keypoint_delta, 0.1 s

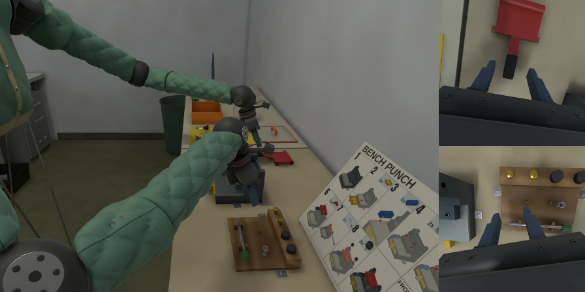R 103 459 686, 33 94 12, 34 0 -94, 41. L 177 479 1133, 37 93 3, 8 0 -100, 57. Base. Camera 1349, 1 41 91, 100 -3 0

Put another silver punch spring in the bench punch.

R508505446505502494497501491 L500500500 B500500500
